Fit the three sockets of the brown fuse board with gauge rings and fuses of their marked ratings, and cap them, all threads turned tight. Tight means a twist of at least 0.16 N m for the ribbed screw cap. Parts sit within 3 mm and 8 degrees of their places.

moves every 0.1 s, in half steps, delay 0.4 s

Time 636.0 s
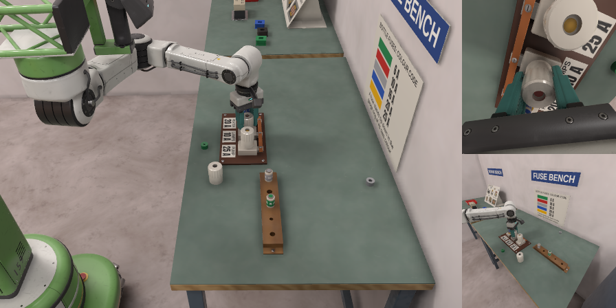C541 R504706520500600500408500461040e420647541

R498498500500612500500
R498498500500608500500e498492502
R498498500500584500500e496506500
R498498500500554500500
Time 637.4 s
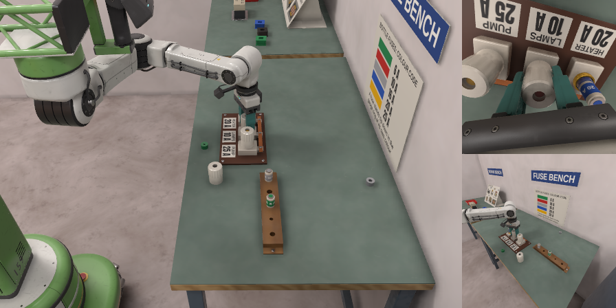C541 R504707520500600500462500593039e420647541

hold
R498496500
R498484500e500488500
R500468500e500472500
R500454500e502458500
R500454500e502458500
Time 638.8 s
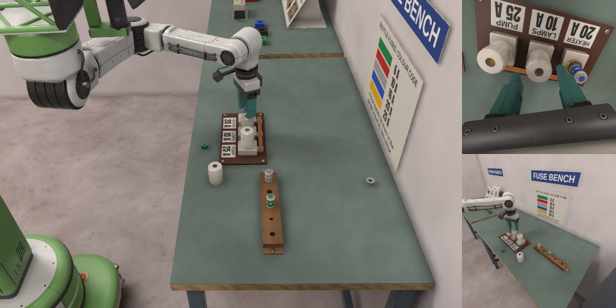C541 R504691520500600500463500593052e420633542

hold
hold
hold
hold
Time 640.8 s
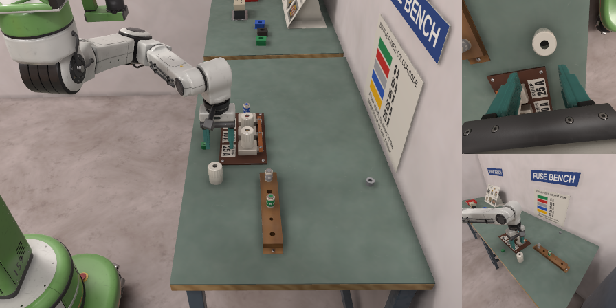C541 R482694477500600501400500497057e421641537

R500500500
hold
hold
hold
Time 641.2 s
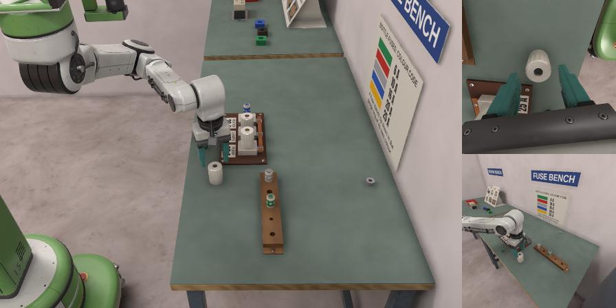C541 R478700471500600500404500473057e421649534

R502516500
R502534502
R500548502
R500552500
R500548500
R500536500e493520491
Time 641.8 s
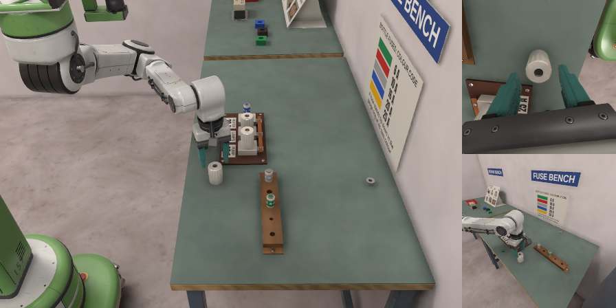C541 R478702471500600500404500472057e421649534

R500518500
hold
hold
R500500500500500500475
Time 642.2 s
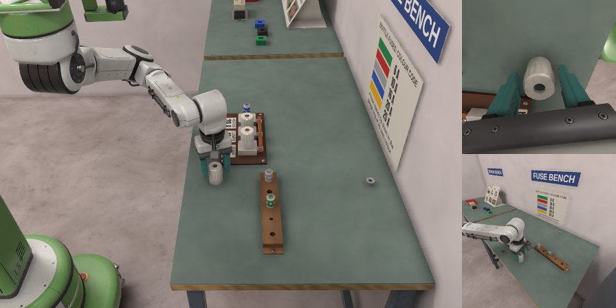C541 R479712471500600500404500472057e419653532

hold
hold
R498498500
hold
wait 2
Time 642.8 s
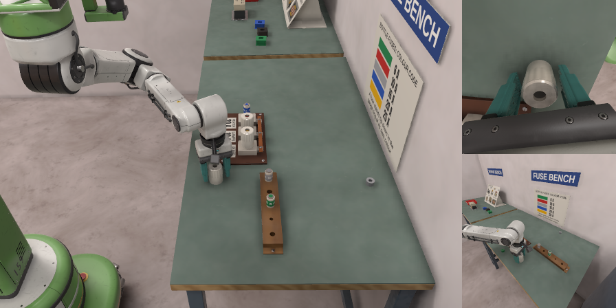C541 R479715471500600500404500472057e418655531

hold
hold
hold
R502480502500498500500
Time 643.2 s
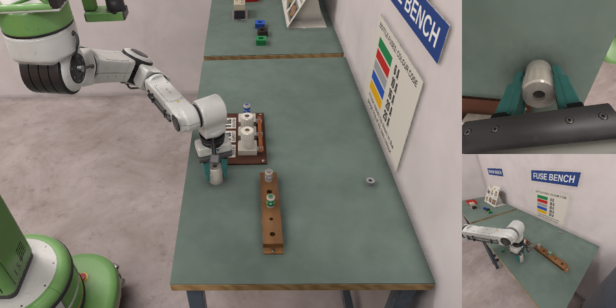C541 R478715471500600500404500472040e418655531

R503458506500494500500
R508438523500480500500
R516428542500466500500
R523430562500450502500e492446527
R528440575500440500500e488446527
R533450585500434500500
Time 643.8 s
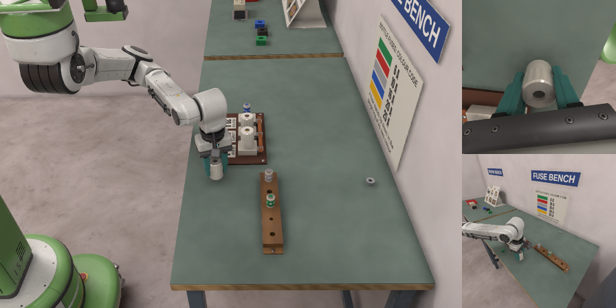C541 R479709472500600500405500469040e418653532

R533458587500430500500
R534460589500428500500e488452517
R534460589500428500500e492448517
R534460589502428500500e497464512
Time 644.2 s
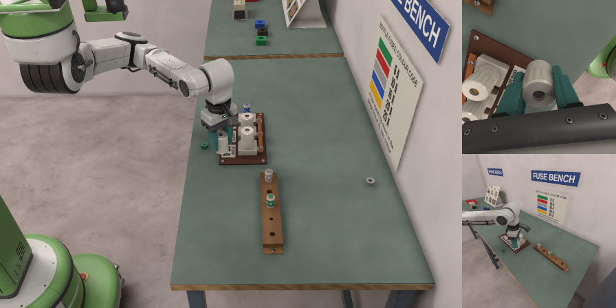C541 R484695486500600500424500435040e416644537

R534462589502428500500
R534462589502428498500
R532466589500428498500
R533478587500424500500
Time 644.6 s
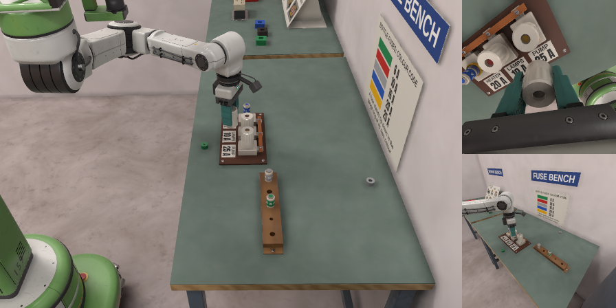C541 R492687505500600499469499405040e414635541

R531496581500422500500
R526526567502428500500
R518550548502436500500
R510554525502456500500
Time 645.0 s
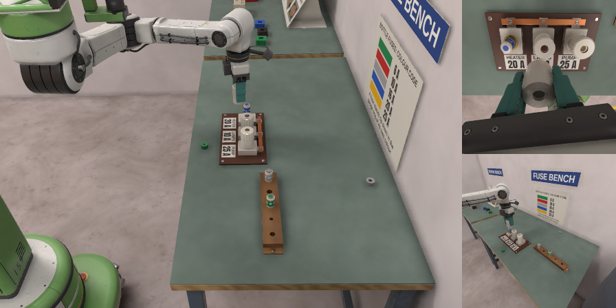C541 R499679525500600499523499403040e415631542

R503542510502476498500
R500524502500490498500
hold
hold
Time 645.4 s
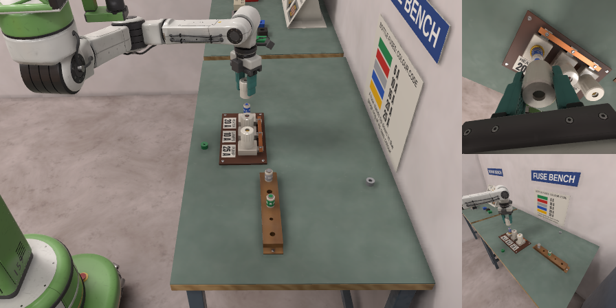C541 R504686538500600499568500427040e418632540

R500500498
hold
hold
hold
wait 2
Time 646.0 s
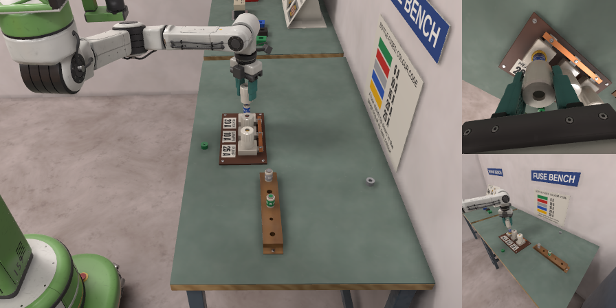C541 R504690539500600500573499432040e418636540

R500518498
R500536498
R500548498e501530490
R500548500e501528490
R500540498e499522492
R500526500e501516494
R498518500
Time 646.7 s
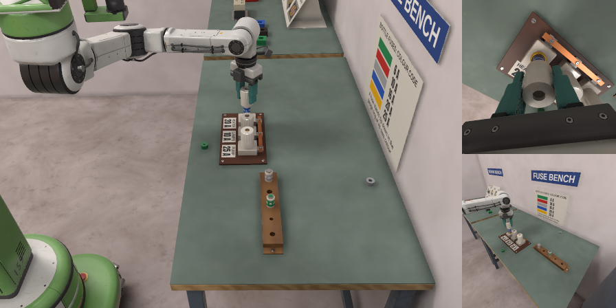C541 R504694538500600499573499432040e418638539

R500514500
hold
hold
R500502498500546500500
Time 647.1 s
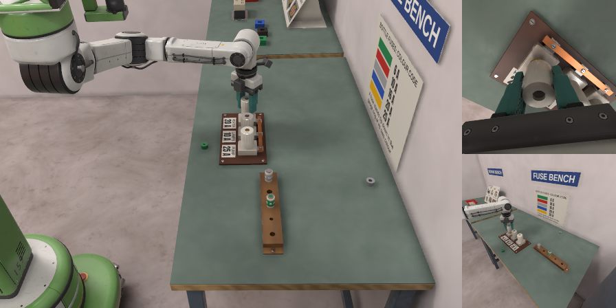C541 R504703538500600500573499432040e418643537

R500502498500592500500
R500502498500610500500
R500502498500610500500
R500502498500610500500
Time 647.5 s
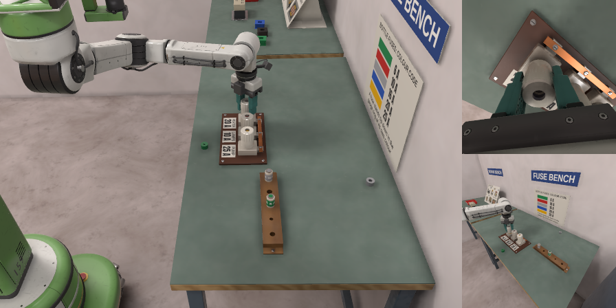C541 R504704538500600500573500432040e418644537

R500502498500612500500e506482505
R500502498500612500500
R500502498500612500500
R500502498500612500500
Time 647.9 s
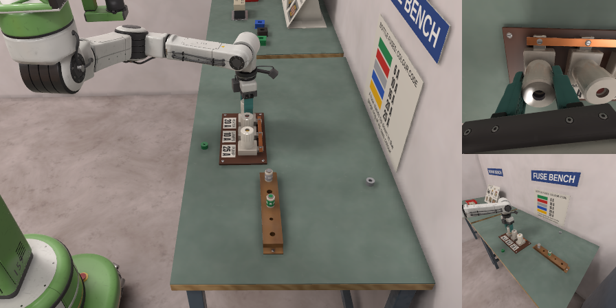C541 R504705539500600500508500400040e418638539

R500502498500612502500
R500502496500610502500e504482502
R500502496500610500500
R500502496500612500500
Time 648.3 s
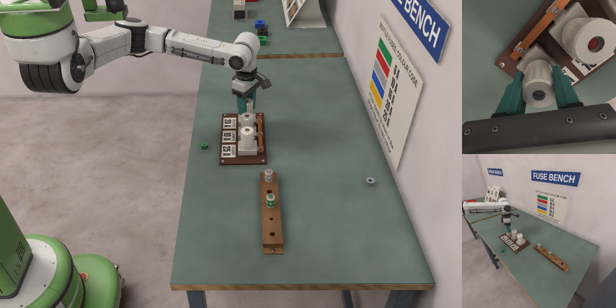C541 R504705539500600500432500427040e419633540

R500502498500612500500
R500502498500612500500e506490501
R500502498500612500500
R500502498500612500500e502494500
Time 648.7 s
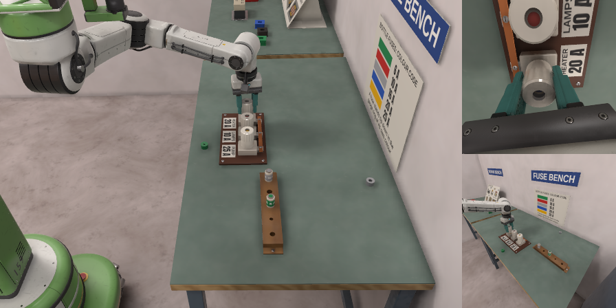C541 R504705539500600500400500500040e420628541

R500502498500604500510e498500500
R498502498500572500508
R498502498500538500500
hold
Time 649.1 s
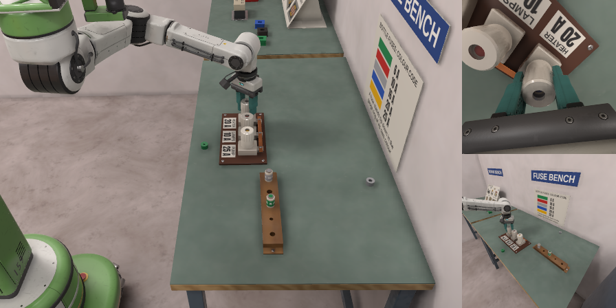C541 R504705539500600500433500574040e421625541

R498500498500496500500
R500500500502454500500
R500498500502412500500e496518498
R500498500500392500500
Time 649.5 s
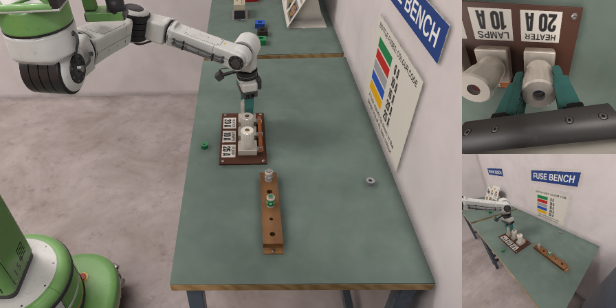C541 R504705539500600500482500598040e421624541

R500500500500388500500
R500500500500388500500
R500500500500388500500e492520497
R500498502500388500500
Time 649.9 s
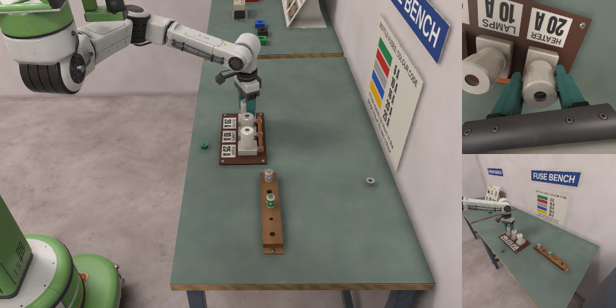C541 R504705538500600500452500588048e421626541

R500500500500388500500
R500498500500388500500e494524496
R500498498500388500500
R500500498500388500500
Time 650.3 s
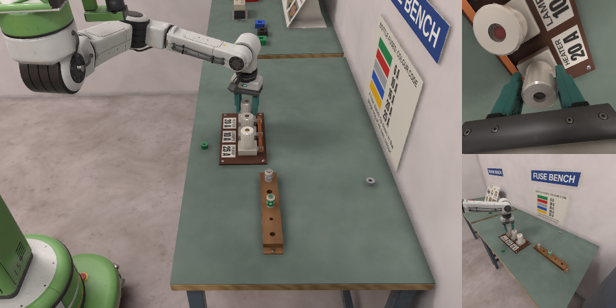C541 R504705538500600500403500524048e420630540

R500500500502388500500
R498500500500388500500e497530492
R500500500500388500500
R500500500500388500500
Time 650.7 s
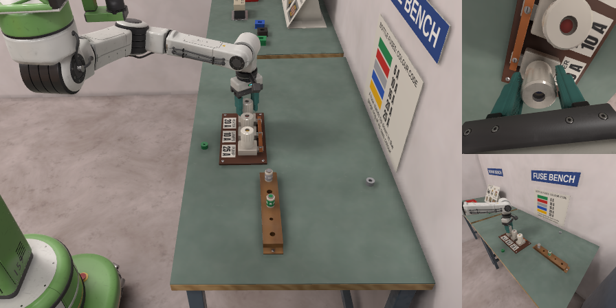C541 R504705538500600499417499444048e419635540

R500500500502388500500
R500500500500388500500e499532488
R500500500500388500500
R500500500500388500500
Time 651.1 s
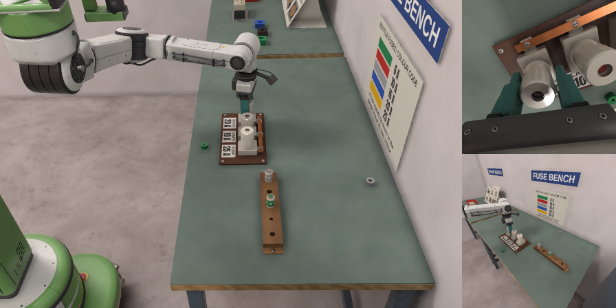C541 R504705538500600499486499401048e419640538

R500498500500390500500
R498500500500390500500
R500500498500388500500
R500500498500388500500e508538477
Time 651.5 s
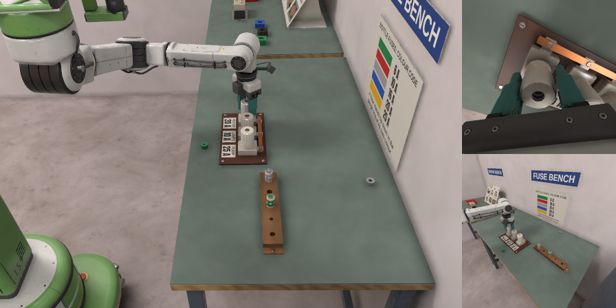C541 R504705538500600500565500424048e418647536

R500500500500394502484
R500500500500426502500
R500500500502462500500e500500502
hold
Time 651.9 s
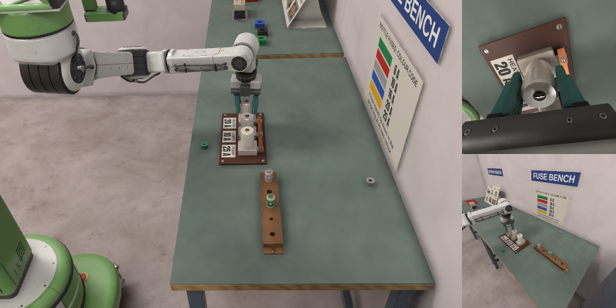C541 R504705538501600500600499496048e418653532

R498498500500498500500
hold
hold
hold
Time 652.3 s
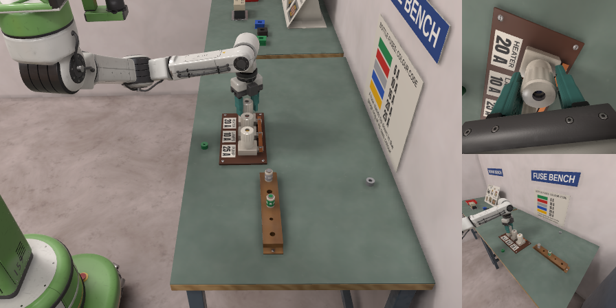C541 R504705538500600500587500550048e420658529

hold
R498498500500546500500
R498498500500592500500
R498498500500610500500
R500498500500610500500
R500498500500610500500
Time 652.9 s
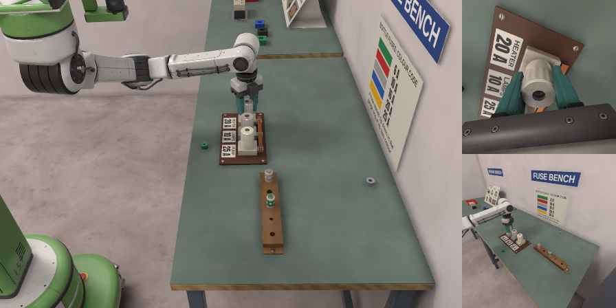C541 R505705538500600500586500551041e420657530

R500498500500610500500
R500498500500610500500
R500498500500610500500
R502498500500610500500
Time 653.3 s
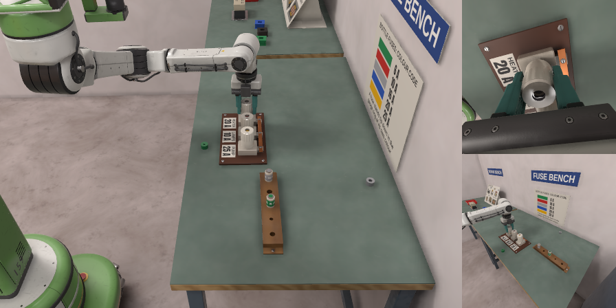C541 R504705538500600500598500480041e418651534

R502498498500610500500e505476506
R502498498500610500500
R502498498500612500500
R502498498500612500500
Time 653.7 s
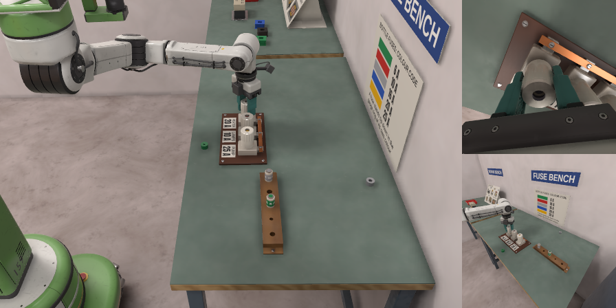C541 R504705538500600500552500415041e418643537

R502498498500610500500
R502498496500610500500e506480505
R502498496500610500500
R502498496500610500500
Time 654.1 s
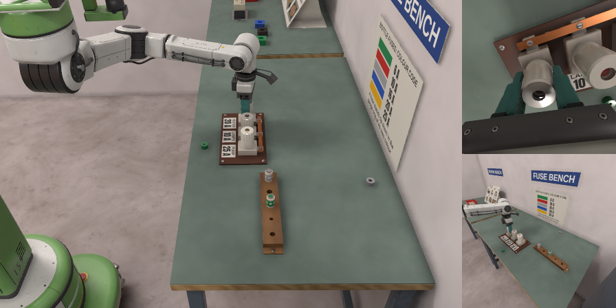C541 R504705539500600500473500404041e418638539

R500498496500612500500
R500498496500612500500e504484502
R500498496500610500500
R500498496500610500500
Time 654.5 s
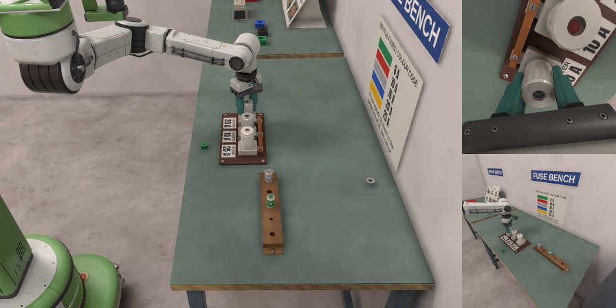C541 R504705539500600500411500454041e419633540

R500498496500610500500
R498498496500610500500
R498498496500604500510e500488502
R498498496500574500507
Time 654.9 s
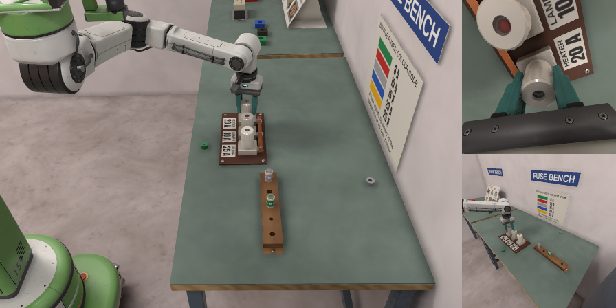C541 R504706539500600500406500534041e420629541

R498498496500538500500
R498498498500514500500
R500500500500496500500
R500500500500454500500
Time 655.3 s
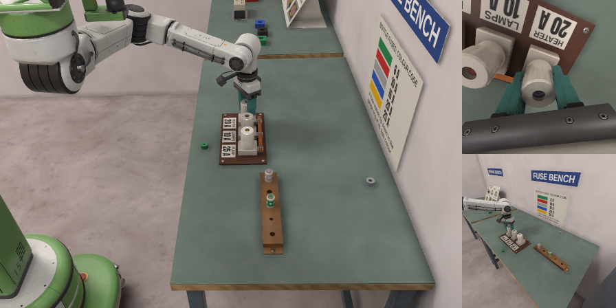C541 R505706539500600500459500591041e421625541

R500500500500412500500
R500500500500392500500e494520497
R500500500500388500500
R498500500500388500500
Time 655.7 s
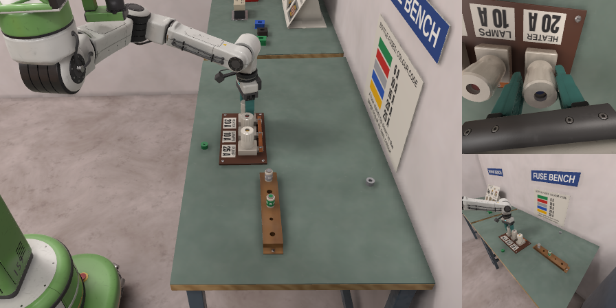C541 R504706538500600500474500597048e421624541

R500498500500388500500
R500498500500388500500e494520497
R500500500500388500500
R500500500500388500500
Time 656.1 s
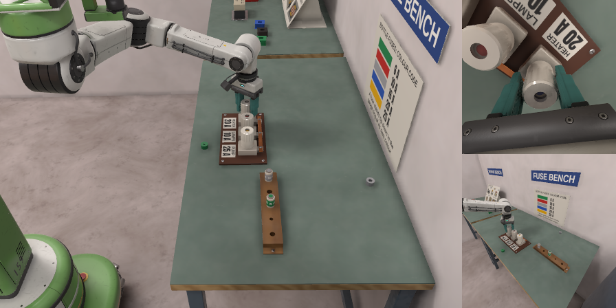C541 R504706538500600500416500555048e421628541

R500498500500388500500e494522496
R500500498500388500500
R498500500500388500500
R500498500500388500500e497530492
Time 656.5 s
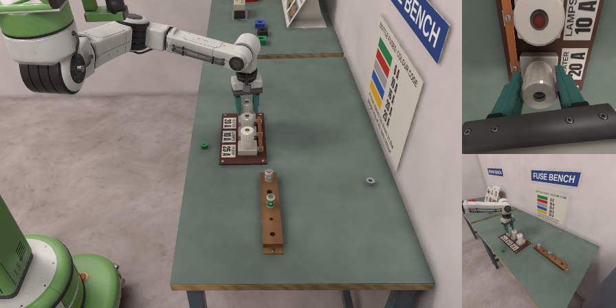C541 R504706538500600500403500474048e420632540

R500500500500388500500
R500500498500388500500
R500500500502388500500
R500500500500388502500
